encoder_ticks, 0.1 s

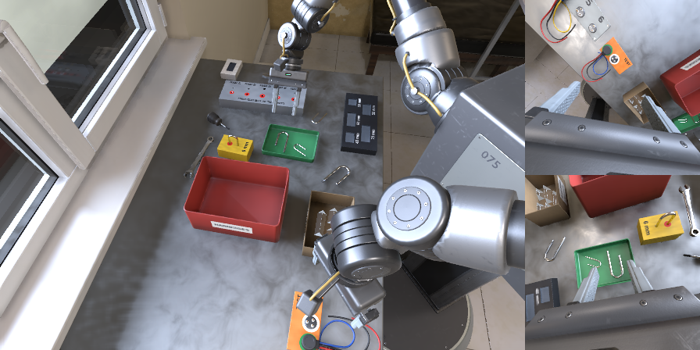R joints 17 126 -73 117 -1 34 -123, 263 -562 120, 38 44 -82, 76 -65 1, 51. L joints 144 -9 -132 100 -29 45 -156, 457 -17 258, 0 0 -100, 0 -100 0, 110. Torso joints 651. Camera 623 72 846, -22 -51 -83, -90 44 -4
2238,3477,1213,3384,2039,2429,644,51,3689,1941,548,3186,1716,2556,273,110,651

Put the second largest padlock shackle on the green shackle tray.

2217,3555,1267,3400,2000,2459,672,51,3689,1940,548,3185,1716,2557,274,110,651
